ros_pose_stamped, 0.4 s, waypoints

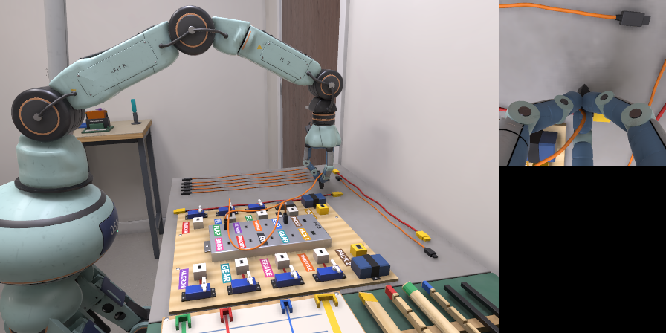R 634 -12 46, 0 0 -100, 91 -42 0, 1, tips 0 -9 147, 7 4 147, -8 4 147. Base. Camera 302 -831 367, 15 94 -31, 98 -17 -4
pose: {position: {x: 0.6338, y: -0.0121, z: 0.0464}, orientation: {x: -0.843, y: -0.538, z: -0.002, w: 0.001}}
gripper: {position: 0.0013}
thumb: {thumb_x: 0.0000, thumb_y: -0.0092, thumb_z: 0.1469}
index: {index_x: 0.0065, index_y: 0.0041, index_z: 0.1472}
middle: {middle_x: -0.0079, middle_y: 0.0044, middle_z: 0.1469}
base: {forward: 0.0000, left: 0.0000, turn_left: 0.000}

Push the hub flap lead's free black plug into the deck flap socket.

gripper: {position: 0.0009}
thumb: {thumb_x: 0.0000, thumb_y: -0.0081, thumb_z: 0.1466}
index: {index_x: 0.0062, index_y: 0.0033, index_z: 0.1469}
middle: {middle_x: -0.0075, middle_y: 0.0049, middle_z: 0.1459}
base: {forward: 0.0001, left: 0.0000, turn_left: 0.000}
